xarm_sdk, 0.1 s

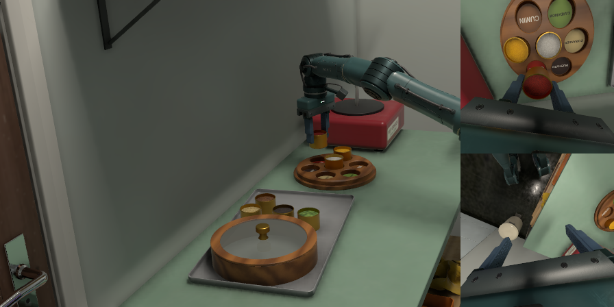R 416 31 290, 0 0 -100, 0 100 0, 110. L 582 462 100, 0 -1 -100, -46 89 -1, 51. Base. Camera -1095 1052 705, 92 -18 -34, -22 -97 -8
right.set_servo_cartesian([415.5, 30.9, 289.8, -180.0, 0.0, -180.0])
right.set_gripper_position(850)
left.set_servo_cartesian([582.1, 462.1, 100.0, -179.7, -0.3, -152.6])
left.set_gripper_position(397)
base.move(0.0, 0.0, 0.0)

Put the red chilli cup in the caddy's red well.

right.set_servo_cartesian([415.3, 31.1, 289.9, -180.0, 0.0, -180.0])
left.set_servo_cartesian([585.0, 458.9, 95.8, -179.8, 0.2, -152.4])
left.set_gripper_position(321)
